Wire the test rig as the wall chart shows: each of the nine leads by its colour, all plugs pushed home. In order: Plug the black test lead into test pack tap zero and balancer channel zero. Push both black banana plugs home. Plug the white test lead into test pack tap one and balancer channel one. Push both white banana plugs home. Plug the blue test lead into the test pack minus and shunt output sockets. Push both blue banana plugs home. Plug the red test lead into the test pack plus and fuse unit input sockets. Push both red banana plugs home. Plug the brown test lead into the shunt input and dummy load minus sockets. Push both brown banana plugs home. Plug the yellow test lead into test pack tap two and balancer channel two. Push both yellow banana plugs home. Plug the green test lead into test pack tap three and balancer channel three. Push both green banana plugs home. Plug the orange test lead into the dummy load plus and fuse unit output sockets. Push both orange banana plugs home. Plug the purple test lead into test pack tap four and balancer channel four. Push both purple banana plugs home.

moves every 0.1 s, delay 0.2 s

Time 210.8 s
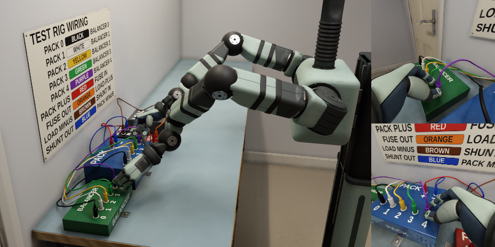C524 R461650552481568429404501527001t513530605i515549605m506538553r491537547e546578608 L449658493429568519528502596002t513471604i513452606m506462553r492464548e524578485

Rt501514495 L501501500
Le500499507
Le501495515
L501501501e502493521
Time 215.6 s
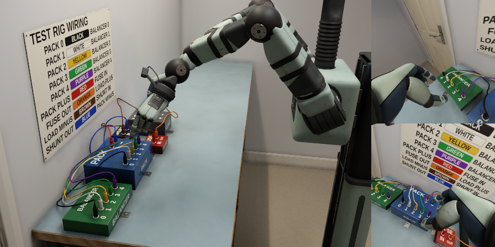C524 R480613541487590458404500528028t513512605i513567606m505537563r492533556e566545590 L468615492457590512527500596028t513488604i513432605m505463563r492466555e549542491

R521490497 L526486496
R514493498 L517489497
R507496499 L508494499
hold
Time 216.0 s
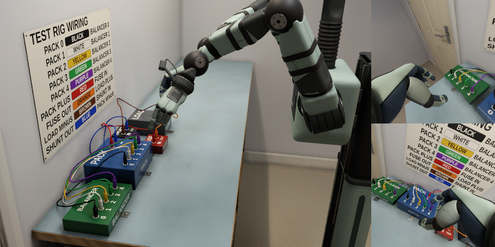C524 R490609539487590458404499527028t513512605i513567606m505537563r492533556e573540591 L480609489457590512527500596028t513489604i513432605m505463563r492466555e560535486

R500500501
hold
hold
hold
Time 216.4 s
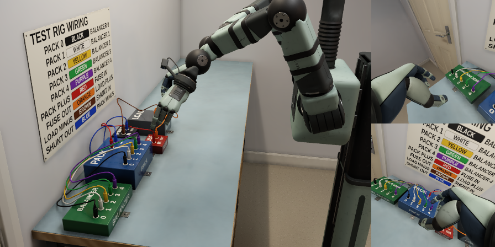C524 R490609539488590458404500527028t513512605i513567606m505537563r492533556e574539591 L481609489458590512527500596028t513489604i513432605m505463563r492466555e561534485

L502498501
R502499501
hold
hold
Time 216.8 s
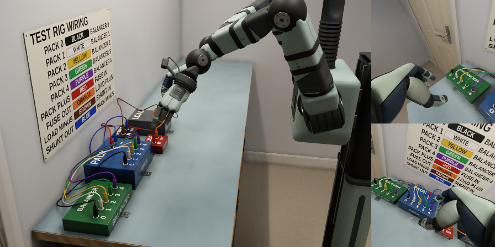C524 R490609539488590458404500527028t513512605i513567606m505537563r492533556e574539591 L481608489458590512527500596028t513489604i513432605m505463563r492466555e562534485

hold
hold
hold
hold
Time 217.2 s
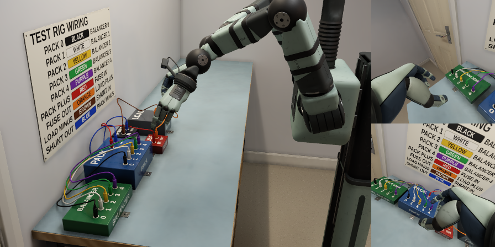C524 R491608539488590458404500527028t513512605i513567606m505537563r492533556e574539591 L481608489458590512527500596028t513489604i513432605m505463563r492466555e562534485

hold
hold
hold
hold
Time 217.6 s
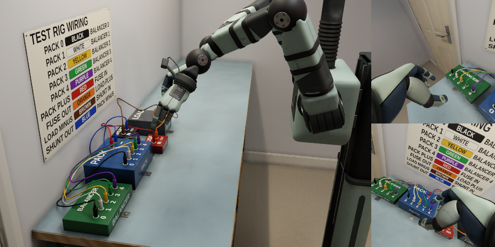C524 R491608539488590458404500527028t513512605i513567606m505537563r492533556e574539591 L481608489458590512527500596028t513489604i513432605m505463563r492466555e562534485

done
